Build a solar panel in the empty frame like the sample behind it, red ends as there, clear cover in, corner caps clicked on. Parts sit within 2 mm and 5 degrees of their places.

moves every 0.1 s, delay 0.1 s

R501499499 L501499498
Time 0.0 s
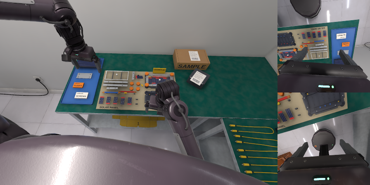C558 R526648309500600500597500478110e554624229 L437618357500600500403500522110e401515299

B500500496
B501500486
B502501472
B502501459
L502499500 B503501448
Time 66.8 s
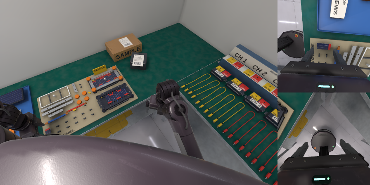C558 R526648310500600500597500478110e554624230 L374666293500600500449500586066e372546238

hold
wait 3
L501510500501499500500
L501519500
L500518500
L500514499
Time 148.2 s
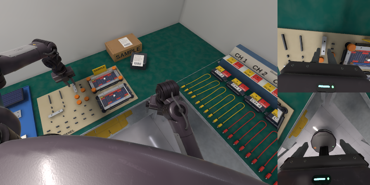C558 R526648309500600500597500478110e554624229 L390667369500600500586500551024e394562302

L500518499
L501513499
L501508499
L501505498
hold
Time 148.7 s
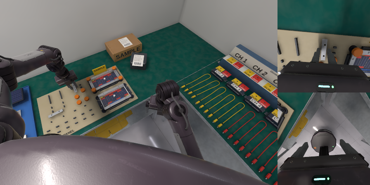C558 R526648309500600500597500478110e554624229 L390676369500600500586500551024e398567305

hold
L501498499500500501486
hold
hold
L500499498
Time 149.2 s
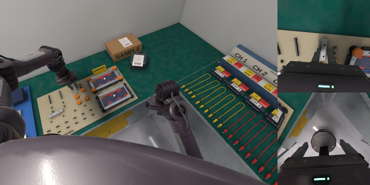C558 R526648309500600500597500478110e554624229 L390676369499600500586501551024e399567305

hold
hold
hold
L501499498501500500493
hold
hold
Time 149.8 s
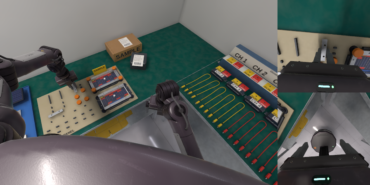C558 R526648309500600500597500478110e554624229 L390676369499600500586500551016e398567305

hold
L501495499
L502489498e499493503
L508481498
L516476498
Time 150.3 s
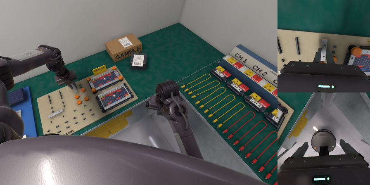C558 R526648309500600500597500478110e554624229 L391673368500600501586500551016e397565304

L529481497
L542488497
L551495496
L556498497
L558499496
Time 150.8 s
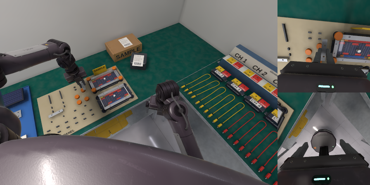C558 R526648309500600500597500478110e554624229 L411667367499600501586500551016e395561303

L558498496
L559499496e522503518
L559499496
L558500496
L558503496
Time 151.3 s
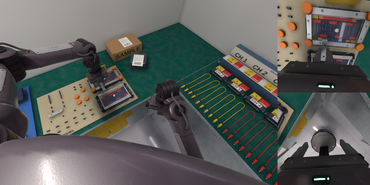C558 R526648309500600500597500478110e554624229 L443666366499600501586500551016e404563311

L558502496
L556500496
L552499496
L545499497
L533500497
